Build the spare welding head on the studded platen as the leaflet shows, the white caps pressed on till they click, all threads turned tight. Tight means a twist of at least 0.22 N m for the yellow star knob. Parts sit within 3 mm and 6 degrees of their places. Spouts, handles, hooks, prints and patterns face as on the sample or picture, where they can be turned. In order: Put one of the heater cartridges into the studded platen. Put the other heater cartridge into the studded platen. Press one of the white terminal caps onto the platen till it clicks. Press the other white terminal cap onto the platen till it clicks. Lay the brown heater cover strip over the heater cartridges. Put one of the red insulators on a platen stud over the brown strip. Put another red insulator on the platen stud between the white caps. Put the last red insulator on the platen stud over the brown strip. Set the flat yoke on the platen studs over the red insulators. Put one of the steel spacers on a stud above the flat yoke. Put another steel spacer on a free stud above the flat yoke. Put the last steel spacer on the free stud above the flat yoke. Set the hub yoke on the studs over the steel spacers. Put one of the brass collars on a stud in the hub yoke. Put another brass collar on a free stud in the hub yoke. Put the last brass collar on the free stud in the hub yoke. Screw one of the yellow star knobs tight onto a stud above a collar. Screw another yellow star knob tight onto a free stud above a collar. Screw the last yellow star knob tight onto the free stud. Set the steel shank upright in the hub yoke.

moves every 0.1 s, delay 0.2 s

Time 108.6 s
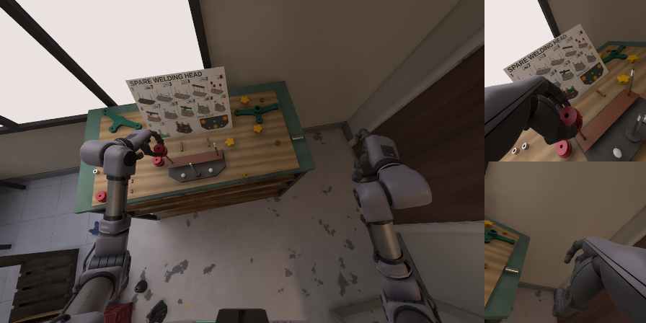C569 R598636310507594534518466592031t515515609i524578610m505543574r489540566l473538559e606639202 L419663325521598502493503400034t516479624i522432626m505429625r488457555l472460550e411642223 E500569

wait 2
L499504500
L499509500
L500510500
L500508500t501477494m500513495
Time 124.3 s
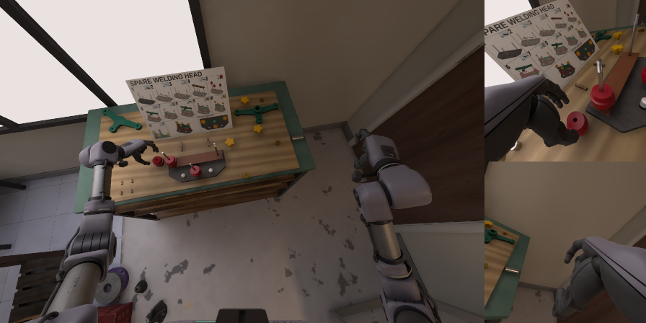C569 R598636310507594534518466592031t515515609i524578610m505543574r489540566l473538559e606639202 L398693329525597492467500406053t515487624i524420625m505419626r489460566l473462560e404634236 E500569

hold
L502503498499500500500
L505506497
L506512497
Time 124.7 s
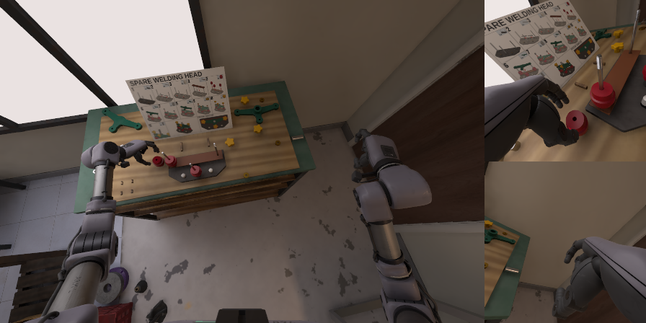C569 R598636310507594534518466592031t515515609i524578610m505543574r489540566l473538559e606639202 L398694329524597492467500406053t515487624i524420625m505419626r489460566l473462560e404634236 E500569

L505515498t500498500i500502500m500502500
L503514499t500495500i500505500m500506500
L501509500
L500504500t500495500i500505500m500506500
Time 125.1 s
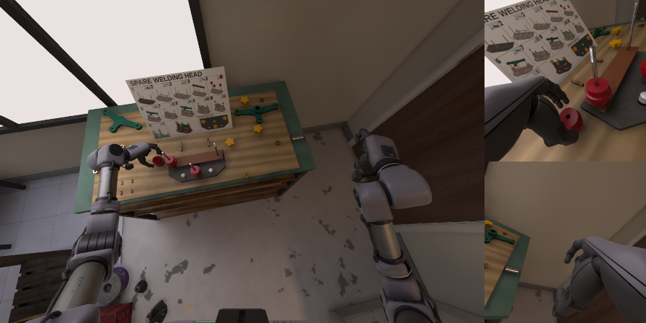C569 R598636310507594534518466592031t515515609i524578610m505543574r489540566l473538559e606639202 L400699328524597491467500406049t515485624i523422625m505421626r489460566l473462560e407635236 E500569

Lt500496500i500505500m500506500
Lt500496500i500505500m500506500
Lt500496500i500505500m500500499
Lt500501500i500505500m500499499
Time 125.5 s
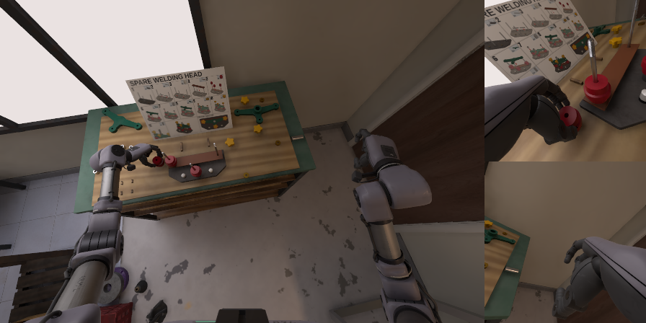C569 R598636310507594534518466592031t515515609i524578610m505543574r489540566l473538559e606639202 L400700328524597491467500406038t515481625i523428625m505428626r489460566l473462560e407636237 E500569

Li500505500
Lt500496500i500501500m500502500
Lt501488498i500502499m500505499r500500498l500500498
Lt501486498i500503499m500506499r500500497
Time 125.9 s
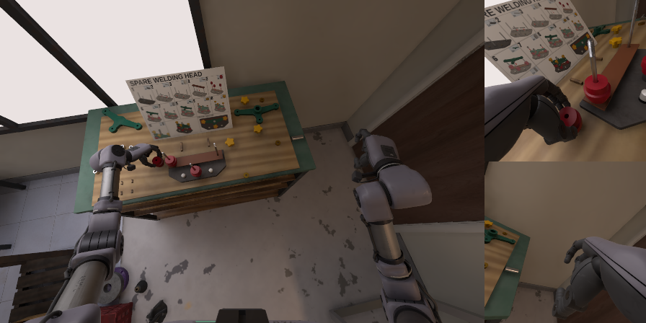C569 R598636310507594534518466592031t515515609i524578610m505543574r489540566l473538559e606639202 L400700328524597491467500406037t515482625i522432626m505428625r489460566l473462560e407636236 E500569

Li500505499l500500497
L500500500t501486497i499508498m500506498r500500497
L500494500t501485497i499509498m500507498r500500497l500500498
L501485501t501484496i499510498m500508498l500500498
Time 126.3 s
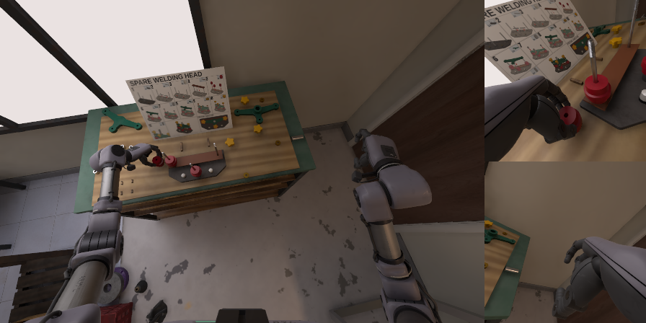C569 R598636310507594534518466592031t515515609i524578610m505543574r489540566l473538559e606639202 L400700328524597491467500406033t515478624i522430625m505429625r489460563l473462557e407636236 E500569

L505472507500502500500r500500497l500500498
L511463514501505500500l500500498
L520459522501509500500t502482496i499510498m500508498r500499497l500499498
L527462526501512500500t502479495i499511497m500509497l500499498
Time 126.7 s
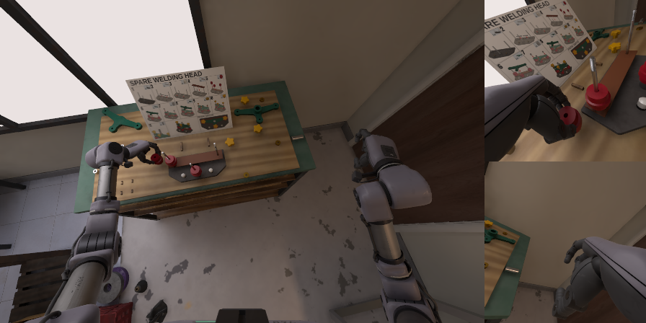C569 R598636310507594534518466592031t515515609i524578610m505543574r489540566l473538559e606639202 L402690330524597491464500407032t514477624i522431626m505430625r489460559l473462554e406635237 E500569

L534465528501514500500t503477494i499513497m500510497r500499498l500499498
L538467527501515500500r500499498
L541471525501515500500r500499499l500499499
L544474522501515500500r500498499
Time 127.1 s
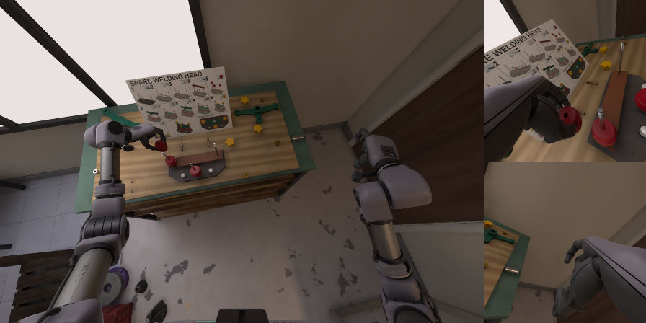C569 R598636310507594534518466592031t515515609i524578610m505543574r489540566l473538559e606639202 L415675341521597488447501415031t514477624i522431626m505430625r488459557l473461552e413631250 E500569

L547476518501515500500
L549477513501515500500
L552479507501515500500
L553481501501515500500
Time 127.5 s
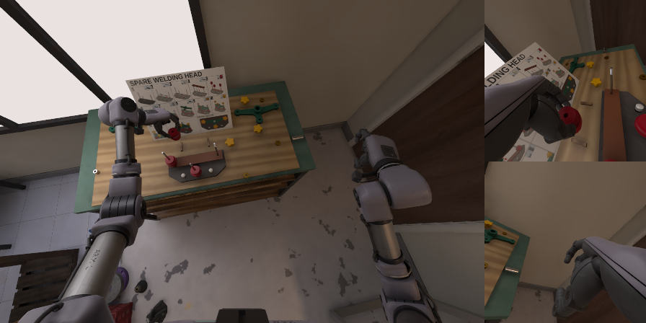C569 R598636310507594534519466592031t515515609i524578610m505543574r489540566l473538559e606639202 L434665348518597486430503428031t514477624i522431626m505431625r488457556l472461551e426626262 E500569

L554484494501515500500
L552486488501514501500
L551490481501514501500
L548494476500513500500
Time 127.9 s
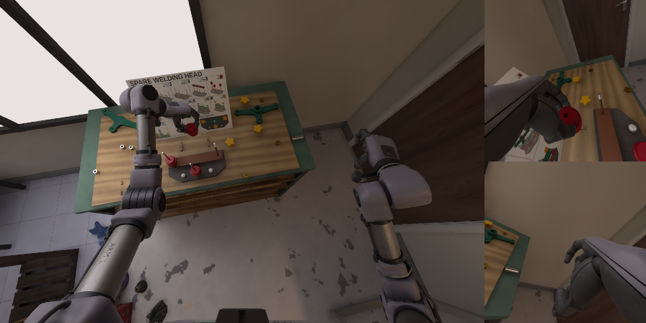C569 R598636310507594534519466592031t515515609i524578610m505543574r489540566l473538559e606639202 L455658346514598484417503444031t514477624i522431626m505431625r488457556l472461551e440626265 E500569

L539499475500509499500
L530503477500505499500
L516508485
L506509494
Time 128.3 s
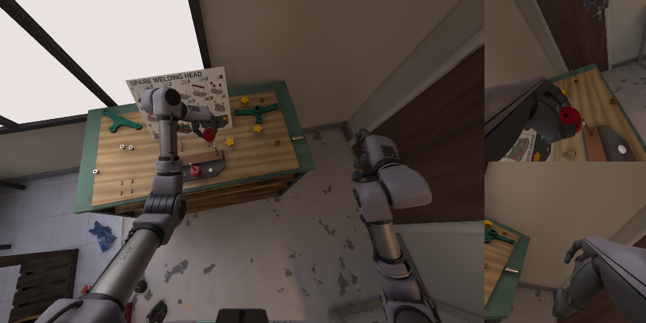C569 R598636310507594534518466592031t515515609i524578610m505543574r489540566l473538559e606639202 L472657337512598483410504456031t514477624i522431626m505431625r488457556l472461551e451632260 E500569

hold
L500502500
hold
hold
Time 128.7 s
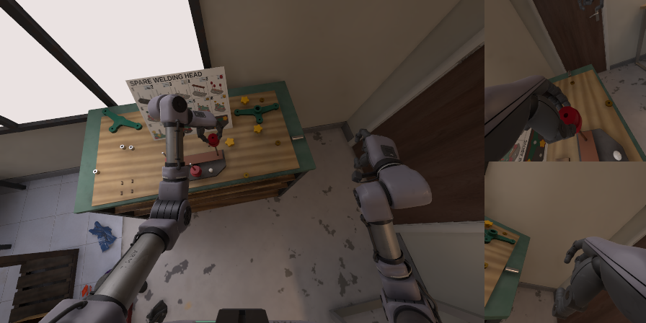C569 R598636310507594534518466592031t515515609i524578610m505543574r489540566l473538559e606639202 L473660335512598483410504456031t514477624i522431626m505431625r488457556l472461551e453633258 E500569

L499501500
L499502500
L499504500
L500505500
L500505500
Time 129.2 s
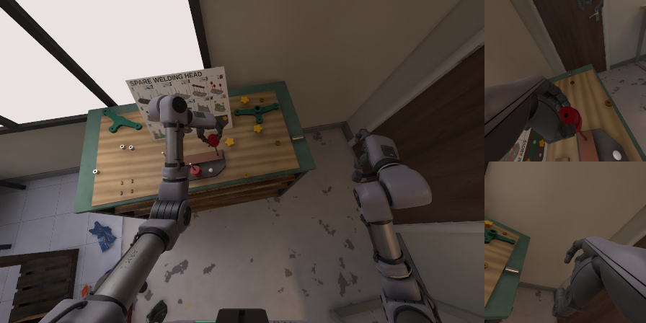C569 R598636310507594534518466592031t515515609i524578610m505543574r489540566l473538559e606639202 L473661335512598483410504456031t514477624i522431626m505431625r488457556l472461551e452633258 E500569

L500503500
hold
L500500500
hold
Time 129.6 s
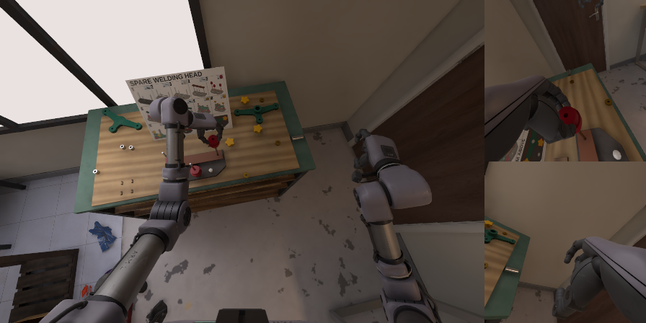C569 R598636310507594534518466592031t515515609i524578610m505543574r489540566l473538559e606639202 L473662335512598483410504456031t514477624i522431626m505431625r488457556l472461551e452633258 E500569

hold
L500504500
L500508500
L500510500
L500508500
L500507500
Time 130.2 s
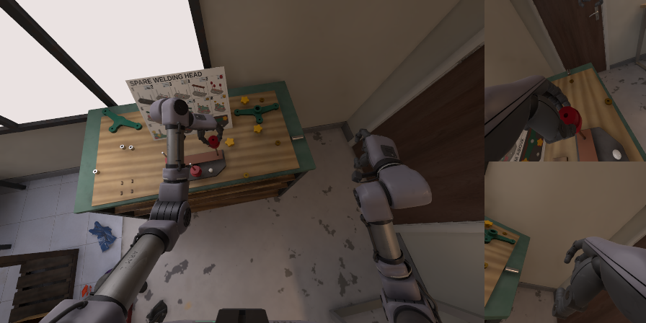C569 R598636310507594534518466592031t515515609i524578610m505543574r489540566l473538559e606639202 L473665335512598482410504456031t514477624i522431626m505431625r488457556l472461551e452634257 E500569

L500506500
L500505500
L500503500
hold
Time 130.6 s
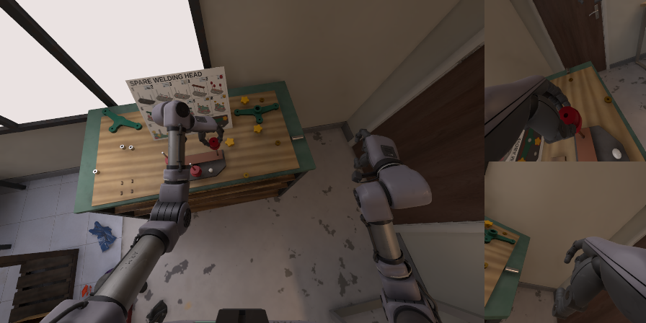C569 R598636310507594534518466592031t515515609i524578610m505543574r489540566l473538559e606639202 L473668335512598482410504456031t514477624i522431626m505431625r488457556l472461551e452634257 E500569

hold
hold
L500510500
L500521500
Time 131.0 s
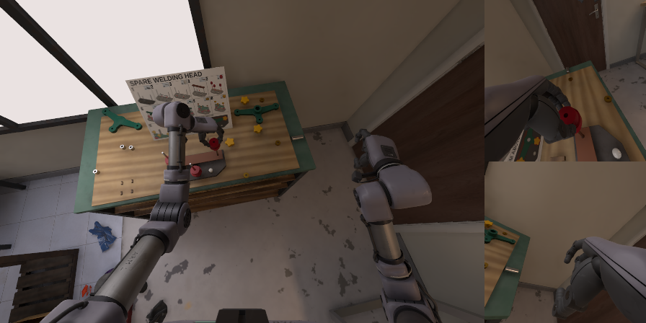C569 R598636310507594534518466592031t515515609i524578610m505543574r489540566l473538559e606639202 L473668335512598483410504456031t514477624i522431626m505431625r488457556l472461551e452634257 E500569

L500532500
L500536500
L499537500
L499535500
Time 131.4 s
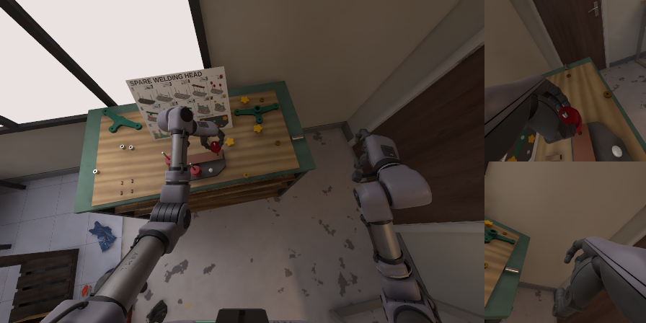C569 R598636310507594534518466592031t515515609i524578610m505543574r489540566l473538559e606639202 L473679335513598482410504456031t514477624i522431626m505431625r488457556l472461551e452635256 E500569

L500525500
L500515500
L500506500
L500502500
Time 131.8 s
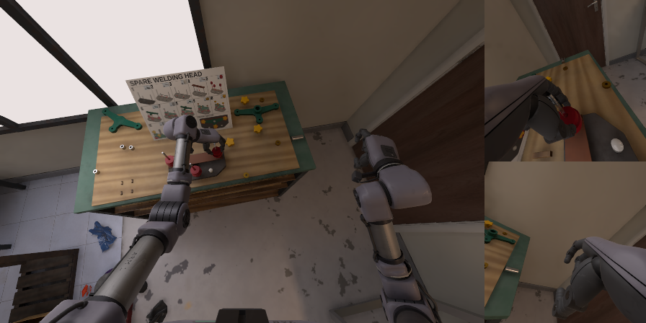C569 R598636310507594534518466592031t515515609i524578610m505543574r489540566l473538559e606639202 L473691335513598482410504456031t514477624i522432626m505431625r488457556l472461551e452634257 E500569

hold
L500500500500500501500t504478494i499513496l500499499
hold
hold
Lt502483496i499510497m500507498
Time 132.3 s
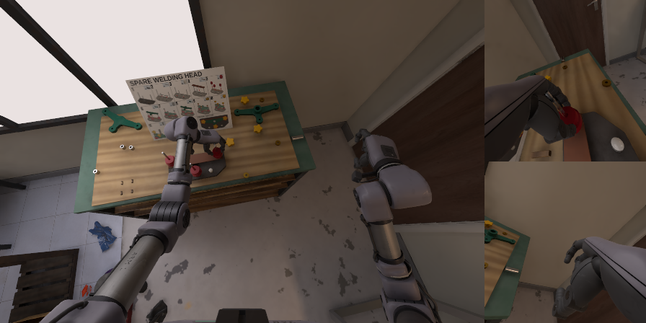C569 R598636310507594534518466592031t515515609i524578610m505543574r489540566l473538559e606639202 L473691335512598483410503456031t515477624i522432626m505431625r488457556l472460551e452634257 E500569

L500500500500501500500t500494499i500503499m500502499
Lt499500500i500499500m500499500
L500499500500500500500t500501500
L500493500i500499500m500499500
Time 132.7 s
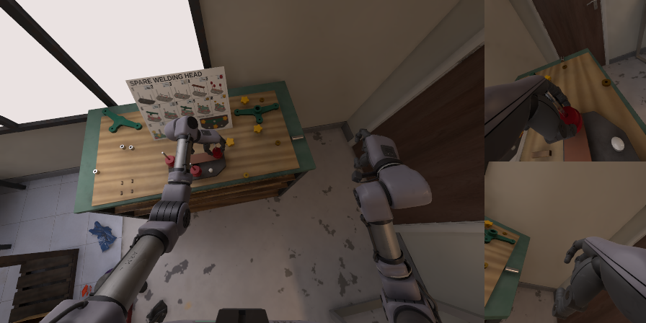C569 R598636310507594534518466592031t515515609i524578610m505543574r489540566l473538559e606639202 L473691335512598483410503457033t515479624i522431625m505430625r488457556l472460550e452634257 E500569

L498487502t500501500m500499500
L490482510t500503500i500497500m500497500
L479480520501499500500t500502500m500498500r500501502l500501502
L467480527502499501500t500504500i501494500m500495500r500501505l501502505
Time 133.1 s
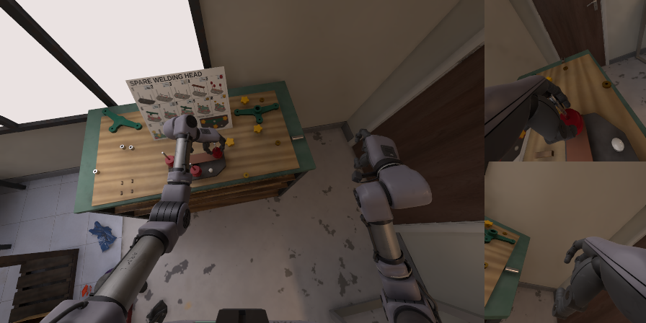C569 R598636310507594534518466592031t515515609i524578610m505543574r489540566l473538559e606639202 L472687336512598483410503456037t515480625i523429625m505428625r488457556l472460550e451634258 E500569

L459483529502499502500t500506500i501492500m500493500r500501505l501502506
L454486524502499502500t500509500i501490500m500490500r500501505l500502505
L450487519503499502500t500511500i501489500m500489500r500501505l500501504
L448488511503500502500t500510500i501490500m500490500r500501504
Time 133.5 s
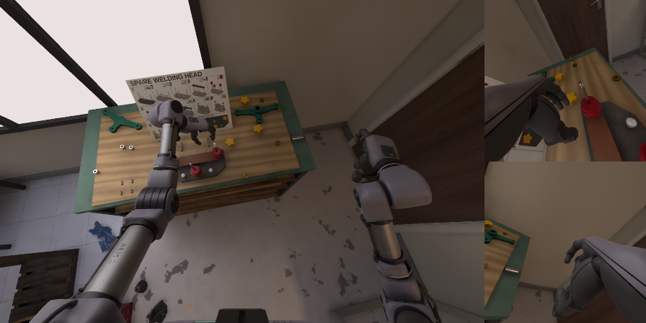C569 R598636310507594534518466592031t515515609i524578610m505543574r489540566l473538559e606639202 L456680347510598485411502455051t515486625i523420626m505420625r488458561l473462556e442624268 E500569

L447489504503500502500t500506500m500494500r500501503l500500502
L447490495503499502500r500501502
L447491487503499502500
L449492479503499502500
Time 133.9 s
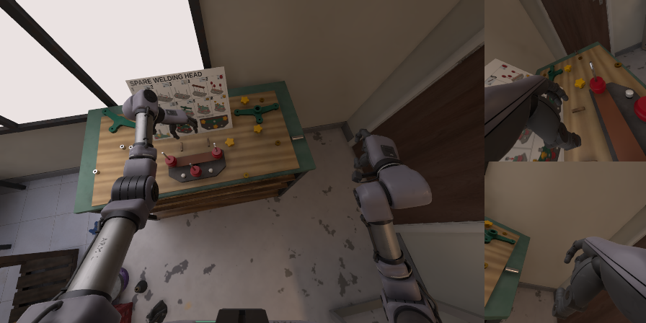C569 R598636311507594534518466592031t515515609i524578610m505543574r489540566l473538559e606639202 L435675350508599490411502455070t515496625i524411626m505411625r489460565l473463559e430619270 E500569

L452492475503499502500
L457493470502499502500
L461494467502499502500
L470496471
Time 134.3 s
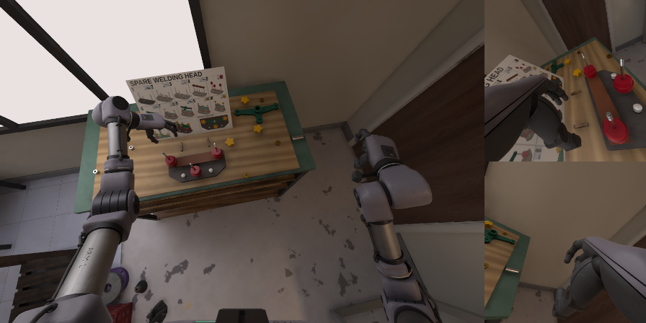C569 R598636310507594534518466592031t515515609i524578610m505543574r489540566l473538559e606638202 L415672340505600494411501454070t515496625i524410626m505411625r489460566l473463559e415625259 E500569

L481498479
L492499490
hold
hold
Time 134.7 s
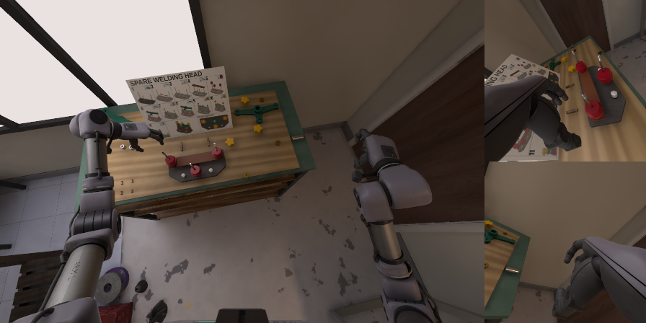C569 R598636311507594534518466592031t515515609i524578610m505543574r489540566l473538559e606639202 L406670331504600495412501453070t515496625i524410626m505411625r489460566l473463559e406628249 E500569

hold
B500501500
B503504500
B509511500
B517519500
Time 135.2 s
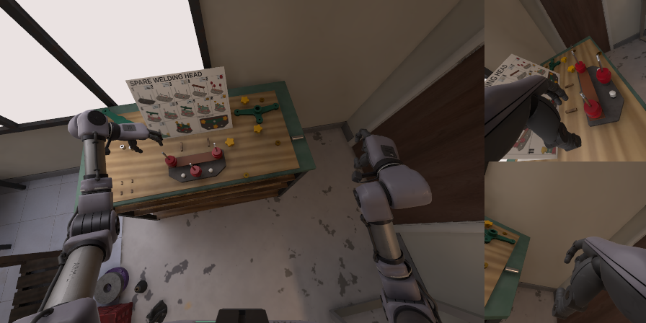C569 R598636310507594534518466592031t515515609i524578610m505543574r489540566l473538559e605639202 L406671331504600495412501453070t515496625i524410626m505411625r489460566l473463559e406628249 E500569

B524527499
B530534499
B535541499
B539546499
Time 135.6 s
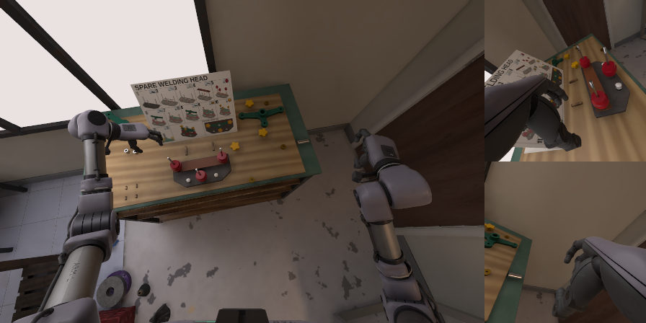C569 R595636315507594534518466592031t515515609i524578610m505543574r489540566l473538559e604639207 L403671335504600495412501453070t515496625i524410626m505411625r489460566l473463559e404628253 E500569

B543550498
B546552498
B547553499
B547554499
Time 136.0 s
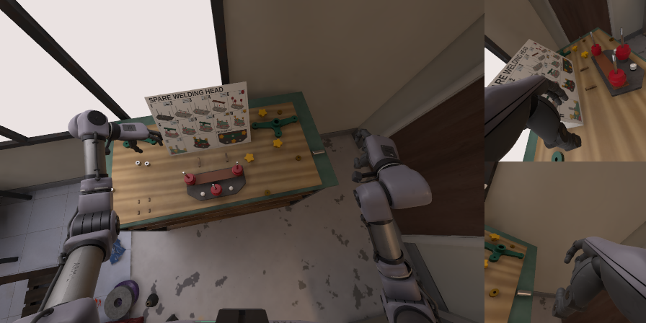C569 R591636318507594534519466592031t515515609i524578610m505543574r489540566l473538559e598639210 L399671340504600495411501453070t515496625i524410626m505411625r489460566l473463559e399628258 E500569

B546553499
B545551498
B542548498
B537543499
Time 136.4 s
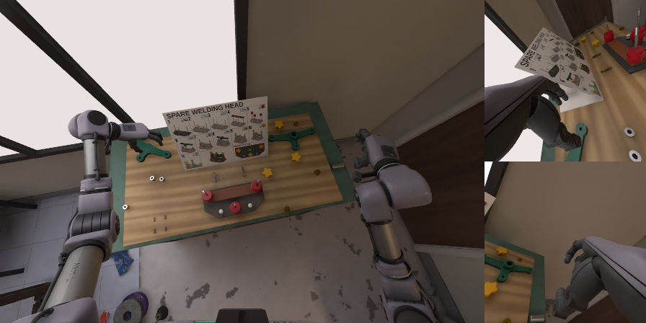C569 R591636319507594534518466592031t515515609i524578610m505543574r489540566l473538559e599639210 L399671339504600495412501453070t515496625i524410626m505411625r489460566l473463559e399628257 E500569

B531536499
B526530499
B520523499
B513515500
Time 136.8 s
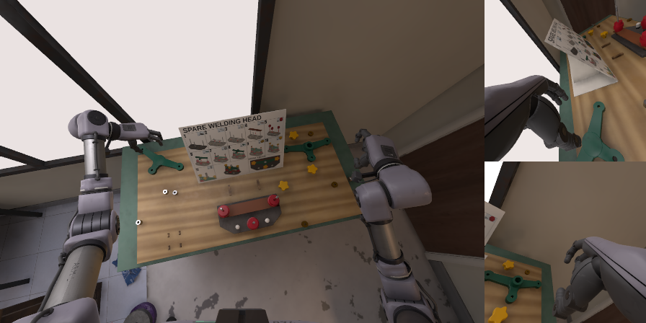C569 R592641315507594534519466592031t515515609i524578610m505543574r489540566l473538559e599644206 L400676336504600495411501454070t515496625i524410626m505411625r489460566l473463559e400633254 E500569

hold
hold
hold
L499508498 B500501500
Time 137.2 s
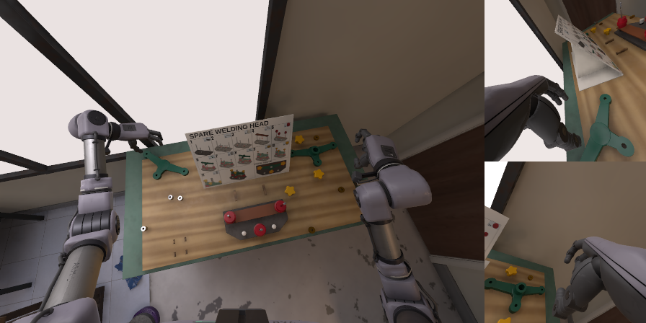C569 R594636314507594534519466592031t515515609i524578610m505543574r489540566l473538559e602639206 L403671335504600495412501453070t515496625i524410626m505411625r489460566l473463559e403628253 E500569

L498516498
L497531494501499501500
L497542493503499502500
L497550491503499502500
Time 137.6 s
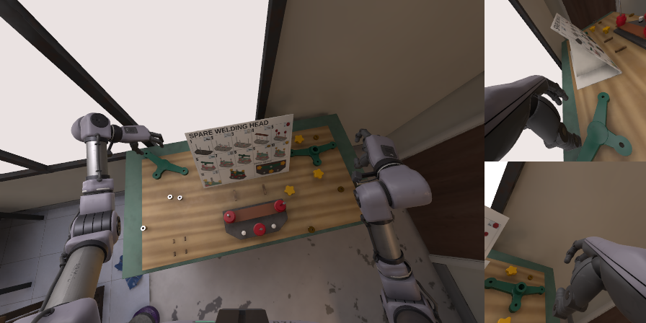C569 R594636315507594534519466592031t515515609i524578610m505543574r489540566l473538559e602639206 L401677335503600496412501453070t515496625i524410626m505411625r489460566l473463559e403629252 E500569

L497549493503499502500
L498540496502499502500
L499530497
L500515499501500501500
